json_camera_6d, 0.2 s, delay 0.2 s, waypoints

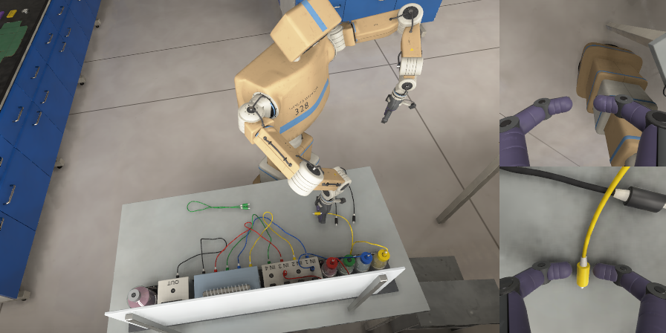R 313 217 1408, -5 56 83, 4 83 -56, 21, tips 0 -20 130, 0 18 131. L 637 -232 1465, -3 51 86, -44 77 -47, 21, tips 0 19 130, 0 -19 131. Base. Camera 1312, -9 -55 -83
{"right": {"position": [0.313, 0.217, 1.408], "rotation": [0.998, -0.002, 0.062, 0.036, 0.829, -0.559], "gripper": 0.021, "thumb": [0.000, -0.020, 0.130], "index": [0.000, 0.018, 0.131]}, "left": {"position": [0.637, -0.232, 1.465], "rotation": [0.899, 0.390, -0.196, -0.436, 0.768, -0.469], "gripper": 0.021, "thumb": [0.000, 0.019, 0.130], "index": [0.000, -0.019, 0.131]}, "base": [0.000, 0.000, 0.000]}

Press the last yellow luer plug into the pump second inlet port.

{"right": {"position": [0.313, 0.218, 1.408], "rotation": [0.998, -0.002, 0.062, 0.036, 0.829, -0.559], "gripper": 0.017, "thumb": [0.000, -0.016, 0.130], "index": [0.000, 0.013, 0.131]}, "left": {"position": [0.637, -0.231, 1.465], "rotation": [0.899, 0.390, -0.196, -0.436, 0.768, -0.469], "gripper": 0.022, "thumb": [0.000, 0.020, 0.130], "index": [0.000, -0.019, 0.131]}, "base": [0.000, -0.001, 0.000]}
